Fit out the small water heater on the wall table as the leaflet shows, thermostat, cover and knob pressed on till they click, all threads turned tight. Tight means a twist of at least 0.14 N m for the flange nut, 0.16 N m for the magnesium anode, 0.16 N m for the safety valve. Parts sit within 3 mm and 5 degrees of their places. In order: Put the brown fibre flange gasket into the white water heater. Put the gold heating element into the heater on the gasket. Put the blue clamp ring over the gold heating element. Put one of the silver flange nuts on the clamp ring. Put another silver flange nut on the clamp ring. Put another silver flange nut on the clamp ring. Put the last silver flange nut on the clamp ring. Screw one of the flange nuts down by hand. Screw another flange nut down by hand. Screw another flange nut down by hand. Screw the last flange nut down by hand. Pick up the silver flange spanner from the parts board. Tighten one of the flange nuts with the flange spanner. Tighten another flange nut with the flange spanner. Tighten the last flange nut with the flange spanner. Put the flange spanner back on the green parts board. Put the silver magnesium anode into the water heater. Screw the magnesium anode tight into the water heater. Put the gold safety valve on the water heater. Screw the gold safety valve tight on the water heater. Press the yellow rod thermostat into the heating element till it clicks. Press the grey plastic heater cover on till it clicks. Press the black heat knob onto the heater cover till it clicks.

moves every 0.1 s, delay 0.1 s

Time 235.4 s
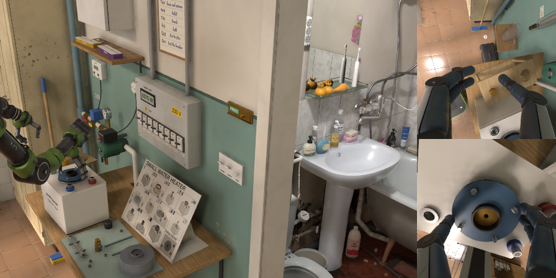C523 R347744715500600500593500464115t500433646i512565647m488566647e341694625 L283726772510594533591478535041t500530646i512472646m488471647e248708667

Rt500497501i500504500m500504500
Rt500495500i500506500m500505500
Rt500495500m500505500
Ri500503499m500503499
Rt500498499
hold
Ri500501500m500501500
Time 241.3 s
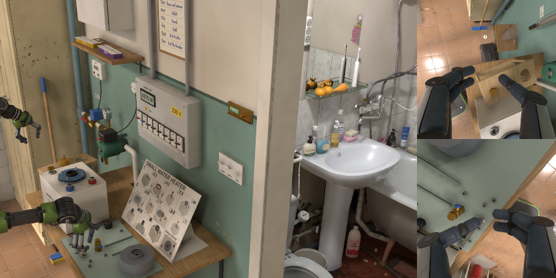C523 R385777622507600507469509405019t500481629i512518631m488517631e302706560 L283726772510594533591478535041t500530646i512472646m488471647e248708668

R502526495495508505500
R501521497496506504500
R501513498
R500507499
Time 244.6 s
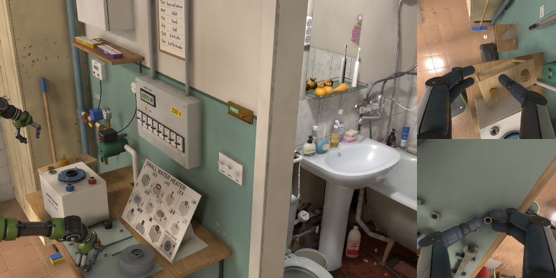C523 R386798620500600500459500409012t500485629i512514631m488514631e310708565 L283726772510594533591478535041t500530646i512472646m488471647e248708668

Rt500504501i500495500m500495500
Rt500504501i500494500m500495500
Rt500504501i500494500m500495500
Rt500499500m500495499
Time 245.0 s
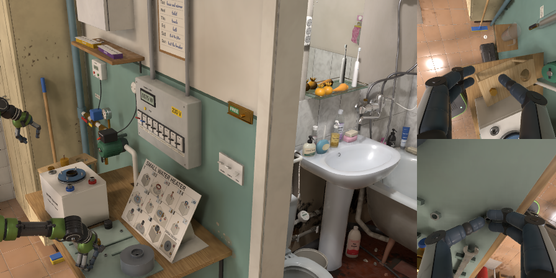C523 R386798620500600500459500409003t500489630i512509631m488509631e310708565 L283726772510594533591478535041t500530646i512472646m488471647e248708668

Rt500501499i500499498m500499499
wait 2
Ri500499499
hold
R499499499
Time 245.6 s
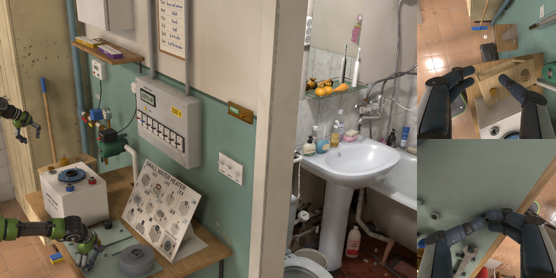C523 R386798620500600500459500409003t500489629i512508631m488509631e310708565 L283726772510594533591478535041t500530646i512472646m488471647e248708668

R499497499
R500495499
R500492499
R500490499i500499500
R499490499
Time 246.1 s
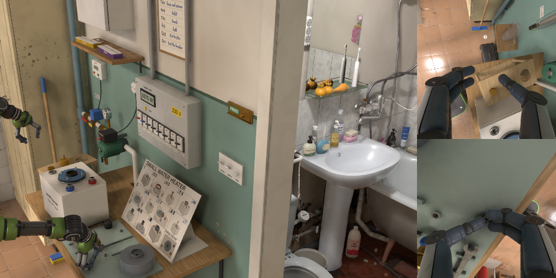C523 R386797620500600500459500409002t500489629i512508631m488509631e309708564 L283726772510594533591478535041t500530646i512472646m488471647e248708668

R500492499
hold
hold
hold
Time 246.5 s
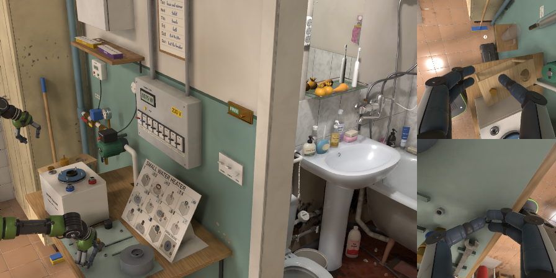C523 R386795620500600500459500409002t500490629i512508631m488509631e308708564 L283726772510594533591478535041t500530646i512472646m488471647e248708668

hold
R499497501
R498493503502500498500
R496485509503499495500
R494477516505497492500
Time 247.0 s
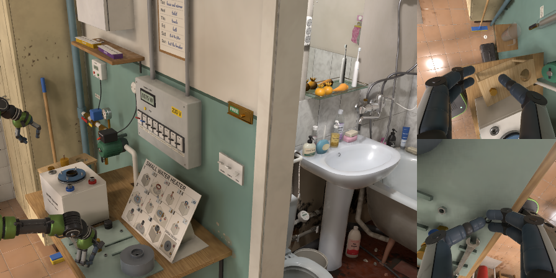C523 R386793621501600501459501409002t500490629i512508631m488509631e308708564 L283726772510594533591478535041t500530646i512472646m488471647e248708668

R490466529508495489500
R485458542511493486500
R482451552513492486500
R481448557513491487500
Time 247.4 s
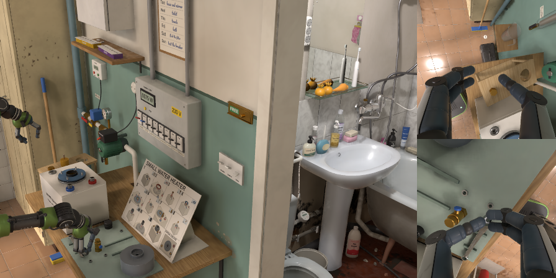C523 R383783631513599510465514408002t500490629i512508631m488509631e305706558 L283726772510594533591478535041t500530646i512472646m488471647e248708668

R481446559512489489500
R481446561509488491500
R481445562506488494500
R481445562502488497500
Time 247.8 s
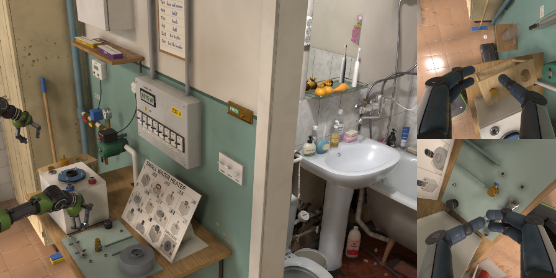C523 R377766650524594523478528407002t500490629i512508631m488509631e309706551 L283726772510594533591478535041t500530646i512472646m488471647e248708668

R482445562498488500500
R482445562494488502500i500499499
R482448564489489504500
R481453567485489505500
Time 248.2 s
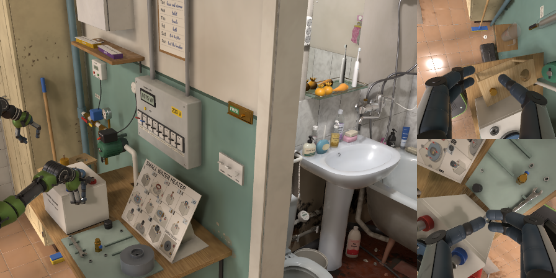C523 R371748670521595523491526404002t500490629i512508631m488509631e320709560 L283726772510594533591478535041t500530646i512472646m488471647e248708668

R480464572481490506500
R479473574478490507500
R480481572477492508500
R481486565478493507500
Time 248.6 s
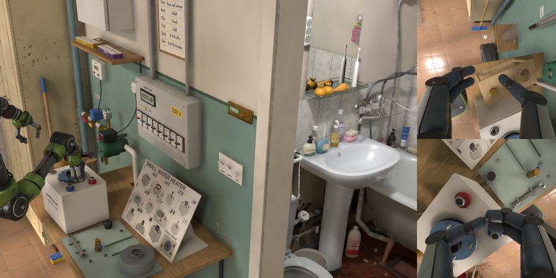C523 R365738693513599505501505400001t500490629i512508631m488509631e332709589 L283726772510594533591478535041t500530646i512472646m488471647e248708668

R484491554481495506500
R487497542483496505500
R491504528486497504500
R494510517488497504500
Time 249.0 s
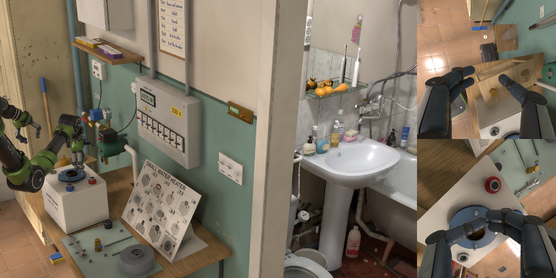C523 R359736711507598483507482402001t500490629i512508631m488509631e337699618 L283727772510594533591478535041t500530646i512472646m488471647e248708667

R497510508
R499506503496499501500
hold
R500500499500500500500
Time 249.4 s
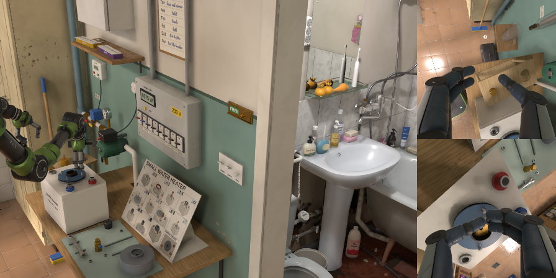C523 R358739714505596474510474404001t500490629i512508631m488509631e338693627 L283726772510594533591478535041t500530646i512472646m488471647e248708667

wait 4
R501499498
hold
hold
R503504498495500501500
R504509499491500502500
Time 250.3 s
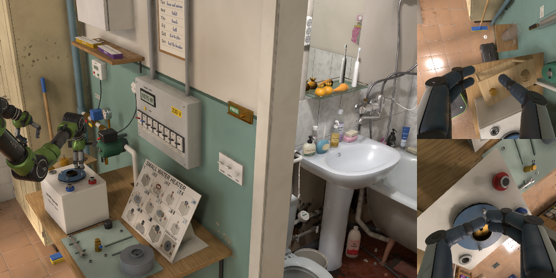C523 R358739714505596474510474404001t500490629i512508631m488509631e338693627 L283726772510594533591478535041t500530646i512472646m488471647e248708667

R504511499
R503510499495500501500
R501508498
R500506498
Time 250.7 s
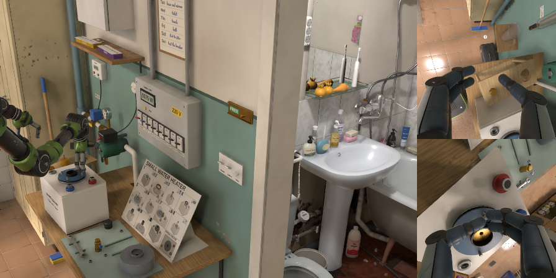C523 R359742714504594466510466406001t500490629i512508631m488509631e340690631 L283727772510594533591478535041t500530646i512472646m488471647e248708667

R500504498
R500503498
hold
Rt500499500i500501500m500501500
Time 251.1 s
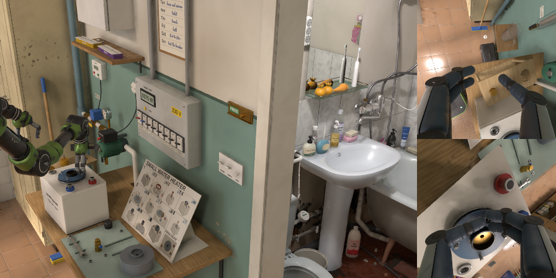C523 R359744714504594466510466407001t500490629i512508631m488509631e340690632 L283726772510594533591478535041t500530646i512472646m488471647e248708667

Rt500497500i500503500m500502500
Rt500496500i500504500m500504500
Rt500495500i500505500m500505500
Rt500497500i500505500
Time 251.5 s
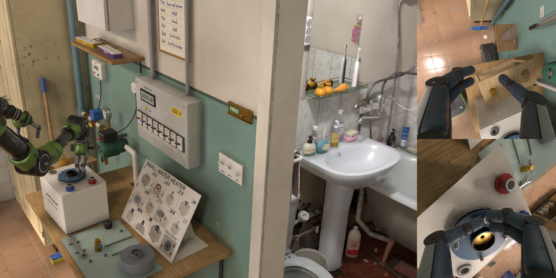C523 R359744714504594466510466407006t500487629i512510631m488511631e340690631 L283726772510594533591478535041t500530646i512472646m488471647e248708667

Ri500504500
hold
hold
hold
hold
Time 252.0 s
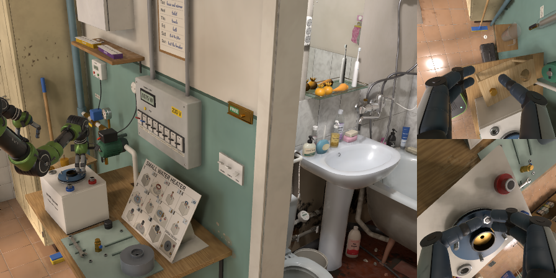C523 R359744714504594466510466407013t500485629i512515631m488515631e340690631 L283726772510594533591478535041t500530646i512472646m488471647e248708667

R500491497502500499500t500497501i500503500m500503500
R501483495504500499500
R503475486511500498500
R506474475518499496500i500501500
R510480456524498494500t500499500
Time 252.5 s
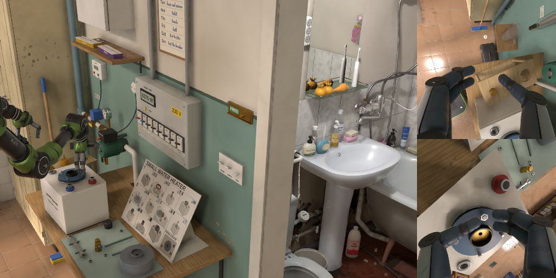C523 R360740713505595470510470405018t500482630i512517631m488517631e339692629 L283727772510594533591478535041t500530646i512472646m488471647e248708667

R514488439527497493500
R518499426528497492500
R519509421527497491500
R519522422524498490500
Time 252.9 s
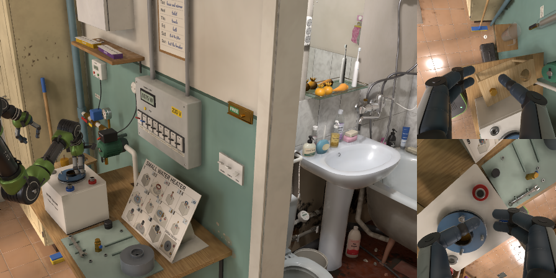C523 R364736698512599498512497401019t500481630i512518631m488518631e335706602 L283726772511594533591478535041t500530646i512472646m488471647e248708667

R518534426520498490500
R517543429515498492500
R517549432510499493500
R517550434504499496500
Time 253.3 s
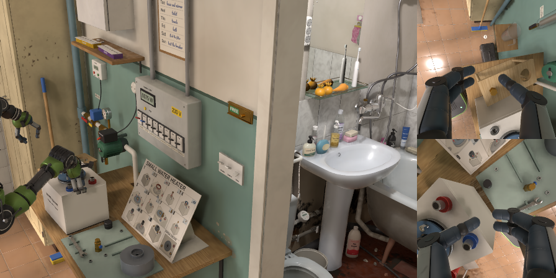C523 R371745675521595522515519403020t500481630i512518631m488518631e324710569 L283726772511594533591478535041t500530646i512472646m488471647e248708668

R518551435499500498500
R518551435495500501500
R517551436491500505500
R517549439488499508500
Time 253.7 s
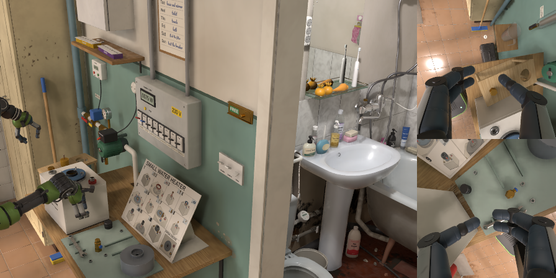C523 R377761654523594524517521404019t500481630i512518631m488518631e312707557 L283726772510594533591478535041t500530646i512472646m488471647e248708668

R516546443486499511500
R515542452486499512500
R512539461487500513500
R509534472489500512500
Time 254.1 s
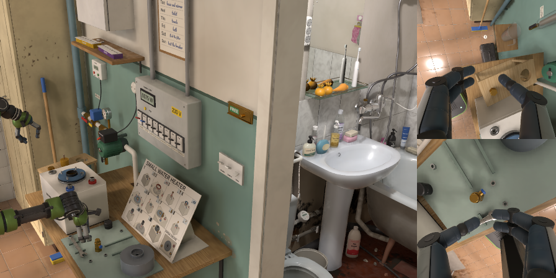C523 R382776635513598512516510402019t500481630i512518631m488518631e309708562 L283726772510594533591478535041t500530646i512472646m488471647e248708668

R506528481491500510500
R503518489494500507500
hold
hold
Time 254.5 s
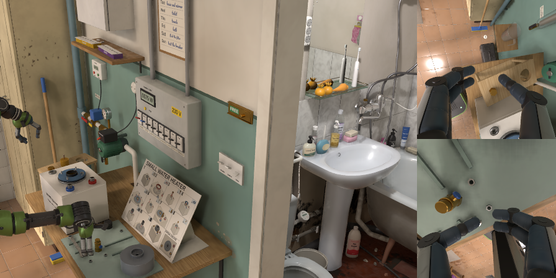C523 R384786628501600501516501401019t500481630i512518631m488518631e314709567 L283726772510594533591478535041t500530646i512472646m488471647e248708668

hold
hold
hold
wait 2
R500509500
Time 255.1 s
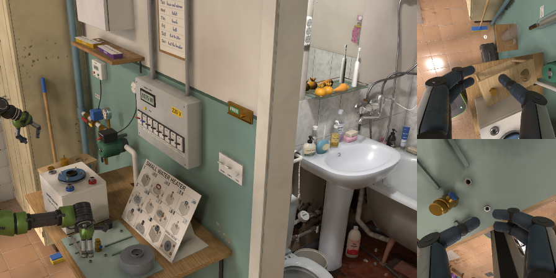C523 R384787627500600500516500401019t500481630i512518631m488518631e315709568 L283726772510594533591478535041t500530646i512472646m488471647e248708668

R500518500
R500526499
R501527499
R500523499
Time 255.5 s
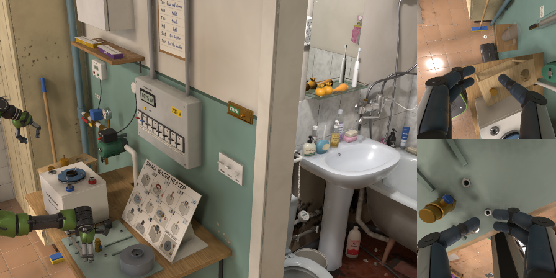C523 R385793628500600500516500401019t500481630i512518631m488518631e317709568 L283726772510594533591478535041t500530646i512472646m488471647e248708668

R500517499
hold
R500504499
hold
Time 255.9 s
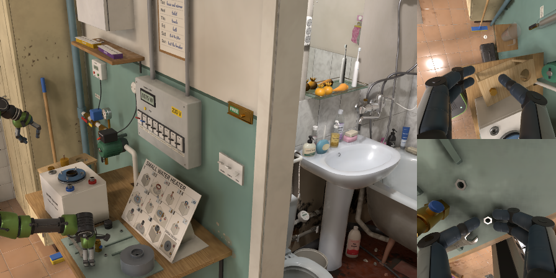C523 R385798628500600500516500401019t500481630i512518631m488518631e319710570 L283726772510594533591478535041t500530646i512472646m488471647e248708668

hold
R499501499500499500500
hold
hold
L500499499
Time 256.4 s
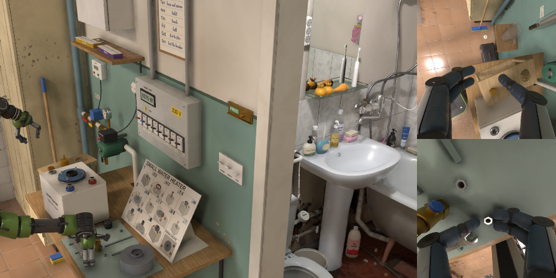C523 R385798628500600500516500401019t500481629i512518631m488518631e319710570 L283726772510594533591478535041t500530646i512472646m488471647e248708668

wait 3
Rt500504500i500496500m500495499
Rt500505500i500495500
Ri500495500m500495500
R500500498t500504500i500495500m500495500
Rt500504500i500495500m500495500
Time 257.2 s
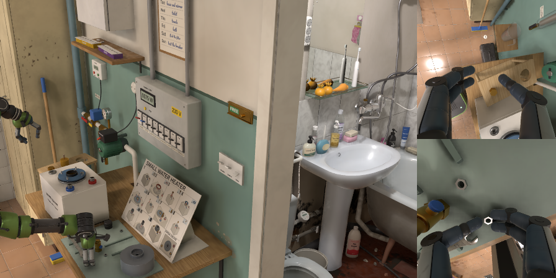C523 R385798628500600500517500401011t500486629i512514631m488513630e319710570 L283726772510594533591478535041t500530646i512472646m488471647e248708668

Rt500504501i500495500m500495500
Rt500504501i500495500m500495500
Rt500499501i500499500m500495500
Rt500501499i500499499m500499499
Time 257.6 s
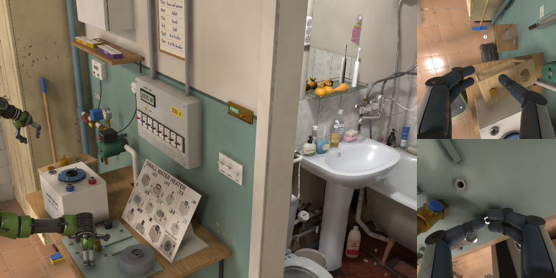C523 R385798628500600500517500401003t500489630i512509631m488509631e319710570 L283726772510594533591478535041t500530646i512472646m488471647e248708668

hold
hold
hold
hold
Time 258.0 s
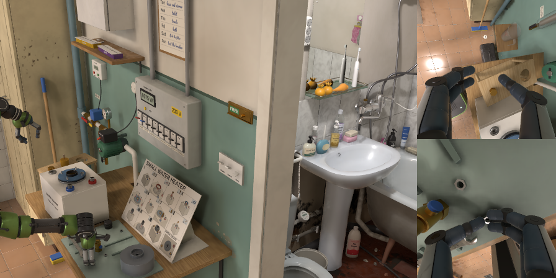C523 R385798627500600500517500401003t500489629i512509631m488508631e319710570 L283726772510594533591478535041t500530646i512472646m488471647e248708668

R500499499
R500497499
R500494499
R500492500
R499490500
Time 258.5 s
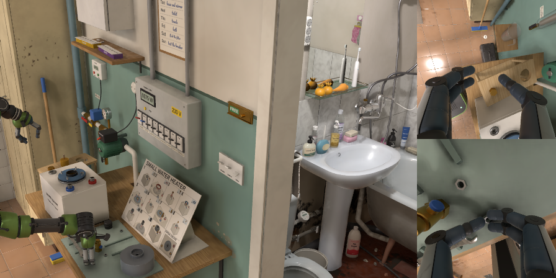C523 R385797627500600500517500401002t500490629i512509631m488509631e318710569 L283726772510594533591478535041t500530646i512472646m488471647e248708668

R499490500
R499492499i500498499
hold
hold
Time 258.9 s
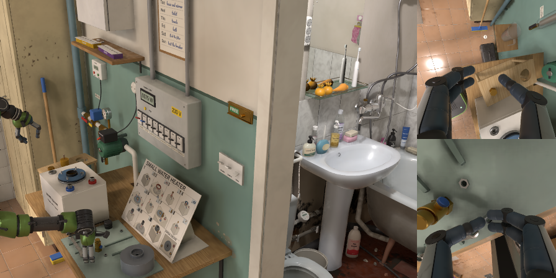C523 R385795628500600500517500401002t500490629i512509631m488509631e317710569 L283726772510594533591478535041t500530646i512472646m488471647e248708668

hold
hold
R500496500501500499500
R499491501502500497500
R497481503504499495500
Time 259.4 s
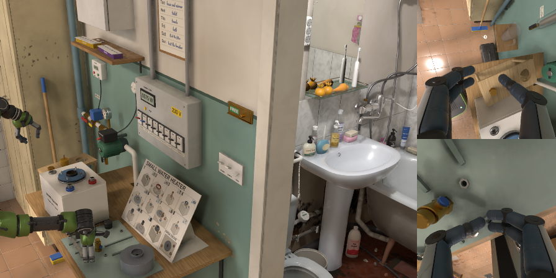C523 R385794628500600500517500401002t500490629i512509631m488509631e317710569 L283726772510594533591478535041t500530646i512472646m488471647e248708668

R493471508506497492500
R487457519509495488500
R480447531512493485500
R475441542513492485500
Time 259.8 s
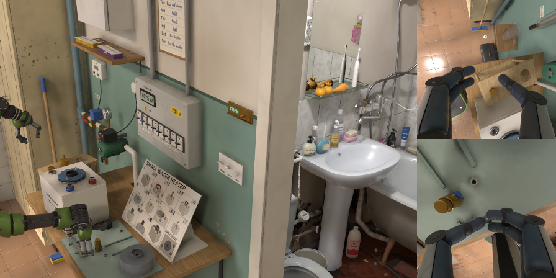C523 R383786630508600506519504402002t500490629i512509631m488509631e312708565 L283726772510594533591478535041t500530646i512472646m488471647e248708668

R471439549513490487500
R470440553511489490500
R469440555509489492500
R469441555504488495500
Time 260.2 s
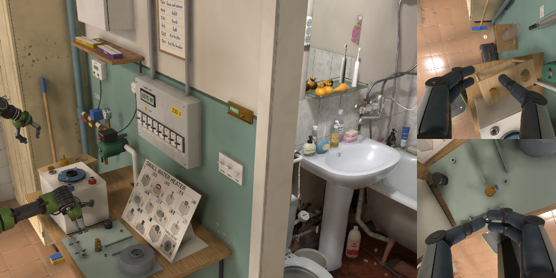C523 R375767645522596520530513406002t500490629i512509631m488509631e309706556 L283726772510594533591478535041t500530646i512472646m488471647e248708668

R469441556500488497500
R469442558495488500500
R468446561490489502500
R465457566485490504500
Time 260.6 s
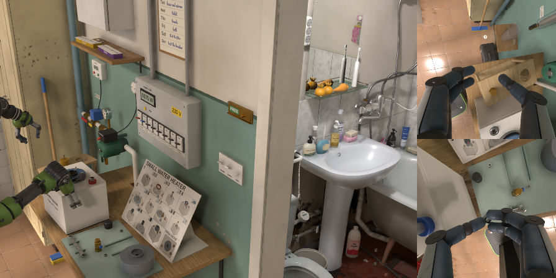C523 R365749663523594525543513411002t500490629i512508631m488509631e318708559 L283726772510594533591478535041t500530646i512472646m488471647e248708668

R463469570481491505500
R464479569479493505500
R467484564479494505500
R472490553481495504500
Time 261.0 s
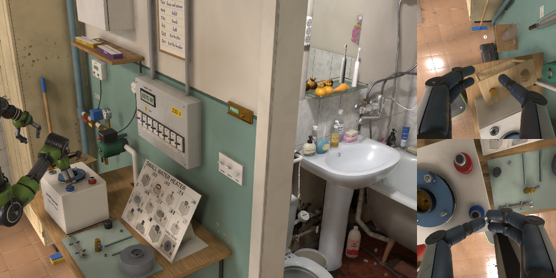C523 R354738685517598509552498415002t500490629i512508631m488509631e330709586 L283726772510594533591478535041t500530646i512472646m488471647e248708668

R478496542483496503500
R484505528485497503500
R490510517488498502500
R495510508
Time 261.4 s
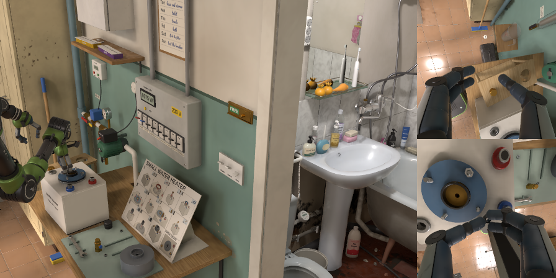C523 R346736700514598489556483419002t500490629i512508631m488509631e333703610 L283727772510594533591478535041t500530646i512472646m488471647e248708667

R498506503496499501500
hold
hold
hold
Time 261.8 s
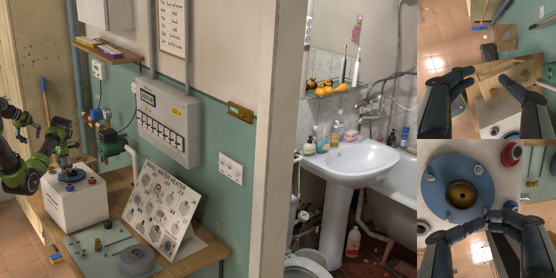C523 R344739702513597482557478421002t500490629i512508631m488509631e333700615 L283726772510594533591478535041t500530646i512472646m488471647e248708667

hold
hold
R502504500495500496500
R504509501491500492500
R503511501491500492500
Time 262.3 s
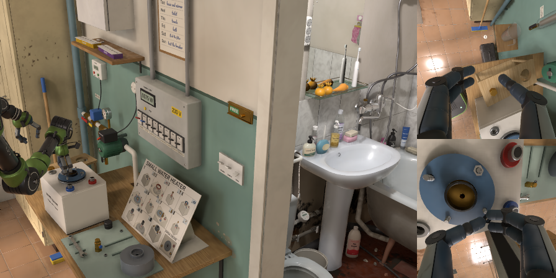C523 R345740703515597479557475422002t500490629i512508631m488509631e333700616 L283726772510594533591478535041t500530646i512472646m488471647e248708668

R502510500494500495500
R501507499
R500506498
R500505497
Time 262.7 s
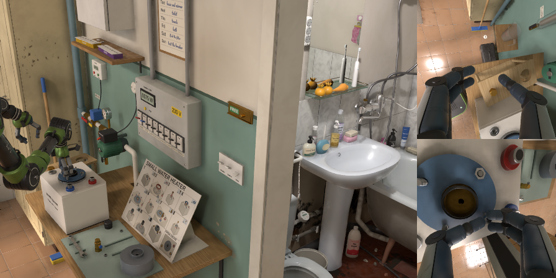C523 R345743703520594473555466424002t500490629i512508631m488509631e333698620 L283727772510594533591478535041t500530646i512472646m488471647e248708668

hold
Rt500499500i500501500m500501500
Rt500496501i500504500m500504500
R500499499t500494501i500506500m500506500
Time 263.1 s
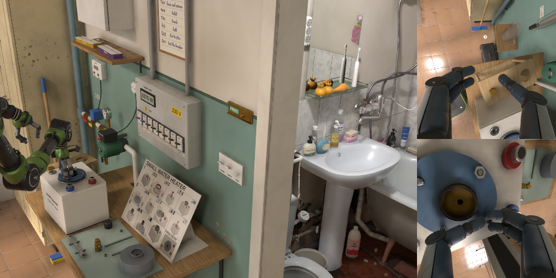C523 R345744703520594473555466424003t500489629i512509631m488509631e333698620 L283726772510594533591478535041t500530646i512472646m488471647e248708667

Ri500506500
hold
Ri500502500
hold
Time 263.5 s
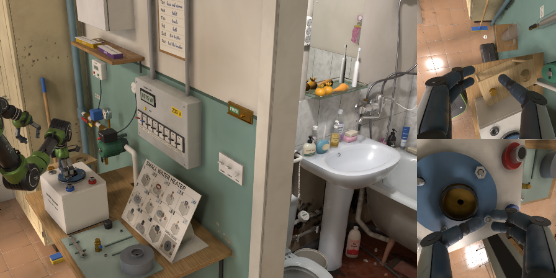C523 R345744703520594473555466424014t500484630i512515631m488515631e333698620 L283726772510594533591478535041t500530646i512472646m488471647e248708667

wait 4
R501492498502500500500t500498500i500502500m500503500
R503484497504501499500
R510476494511502499500i500502500
R519473489518504498500
